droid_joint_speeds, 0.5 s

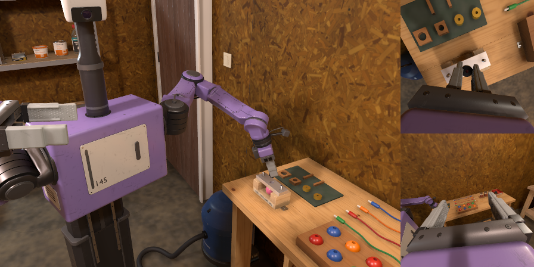R joints 150 97 79 130 126 54 -31, 368 -203 571, 52 85 -7, 86 -52 4, 94. L joints 78 131 86 135 50 72 30, 285 541 120, 27 23 -94, 64 -76 0, 23. Torso joints 812. Base. Camera 841 -365 757, -66 63 -42, 70 72 -2

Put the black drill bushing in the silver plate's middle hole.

[0.00, 0.00, 0.00, 0.00, 0.00, 0.00, 0.00, 0.00, 0.01, -0.05, -0.15, -0.03, -0.09, -0.11, 0.10, 1.00, 0.000, 0.000, 0.000, 0.000]
